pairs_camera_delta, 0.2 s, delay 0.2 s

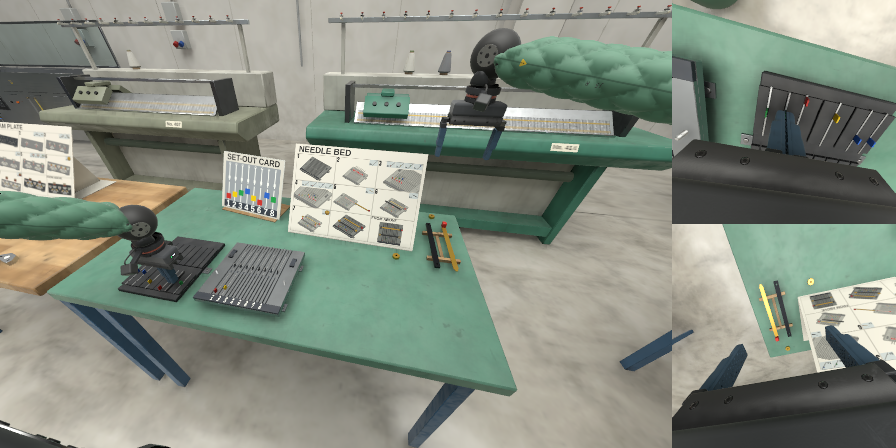R 332 -187 613, 0 80 60, -98 -12 16, 110. L -490 162 696, 0 79 61, -98 -12 16, 1. Base. Head 12 37. Camera 589, 0 -80 -60

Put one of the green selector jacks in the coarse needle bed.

R: position x=+0 y=+0 z=-1 rotation rx=+0.0 ry=+0.0 rz=+0.1 | L: position x=+51 y=-30 z=-33 rotation rx=+0.1 ry=+0.0 rz=+0.0 grip=-1
